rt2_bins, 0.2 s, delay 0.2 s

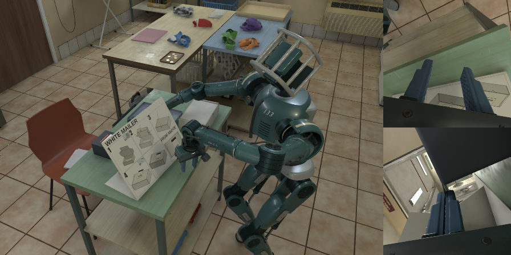R 729 -232 942, 70 71 -6, -17 9 -98, 0. L 483 143 1047, 4 -12 -99, 97 26 0, 40. Base. Camera 690 1056 1964, -18 -77 -61, -97 23 0

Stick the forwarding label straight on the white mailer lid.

0 128 126 145 128 128 128 254 128 128 128 128 128 128 162 128 128 128
